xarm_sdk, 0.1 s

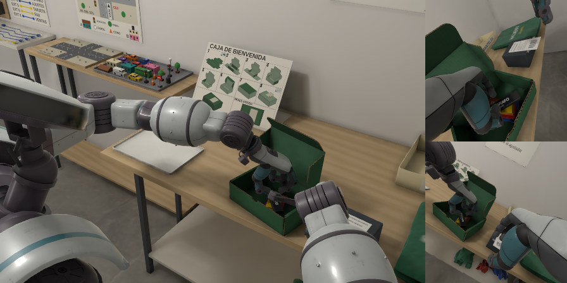R 712 -208 165, 16 19 -97, 93 30 21, 49, tips 21 23 153, 29 93 155, 5 93 155. L 807 20 71, 0 0 -100, -86 52 0, 11, tips 24 -36 133, 26 -79 134, 9 -56 78. Base. Camera 8 -675 898, 53 66 -52, 77 -63 -1
right.set_servo_cartesian([711.6, -208.5, 165.1, 167.6, -7.3, 109.3])
right.set_gripper_position(353)
right.move_thumb(21.3, 23.1, 153.4)
right.move_index(29.4, 93.0, 155.0)
right.move_middle(5.5, 92.7, 154.5)
left.set_servo_cartesian([807.3, 19.5, 71.3, -179.7, -0.1, -121.2])
left.set_gripper_position(79)
left.move_thumb(24.0, -36.1, 132.8)
left.move_index(26.3, -79.4, 134.4)
left.move_middle(8.6, -55.7, 78.3)
base.move(0.0, 0.0, 0.0)

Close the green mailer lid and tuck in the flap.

right.set_servo_cartesian([710.9, -208.8, 165.6, 167.6, -7.3, 109.2])
right.set_gripper_position(350)
right.move_thumb(21.5, 22.9, 153.5)
right.move_index(29.4, 92.9, 155.1)
right.move_middle(5.5, 92.6, 154.1)
left.set_servo_cartesian([801.7, 34.5, 113.6, -179.9, -0.1, -121.2])
left.set_gripper_position(125)
left.move_thumb(24.0, -30.2, 133.3)
left.move_index(25.3, -85.3, 134.4)
left.move_middle(8.6, -54.7, 84.3)
base.move(0.0, 0.2, 0.0)
